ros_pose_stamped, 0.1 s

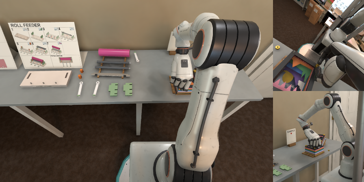R 490 -102 859, 0 -1 -100, -100 -1 0, 0, tips 21 51 154, 26 81 156, 10 61 92, -14 59 83, -30 58 75. Base. Head 0 54. Camera 14 156 1473, 58 0 -81, 0 -100 0
pose: {position: {x: 0.4897, y: -0.1024, z: 0.8591}, orientation: {x: 0.712, y: -0.703, z: 0.006, w: 0.003}}
gripper: {position: 0.0000}
thumb: {thumb_x: 0.0215, thumb_y: 0.0512, thumb_z: 0.1543}
index: {index_x: 0.0257, index_y: 0.0809, index_z: 0.1563}
middle: {middle_x: 0.0095, middle_y: 0.0611, middle_z: 0.0925}
ring: {ring_x: -0.0138, ring_y: 0.0586, ring_z: 0.0825}
little: {little_x: -0.0304, little_y: 0.0579, little_z: 0.0748}
base: {forward: 0.0000, left: 0.0000, turn_left: 0.000}
head: {pan: -0.001, tilt: 0.949}

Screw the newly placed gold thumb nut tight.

pose: {position: {x: 0.4909, y: -0.1022, z: 0.8573}, orientation: {x: 0.596, y: -0.803, z: 0.005, w: -0.002}}
thumb: {thumb_x: 0.0275, thumb_y: 0.0672, thumb_z: 0.1473}
index: {index_x: 0.0287, index_y: 0.0669, index_z: 0.1493}
middle: {middle_x: 0.0095, middle_y: 0.0622, middle_z: 0.0905}
ring: {ring_x: -0.0148, ring_y: 0.0596, ring_z: 0.0795}
little: {little_x: -0.0304, little_y: 0.0588, little_z: 0.0726}
base: {forward: 0.0001, left: -0.0001, turn_left: 0.000}
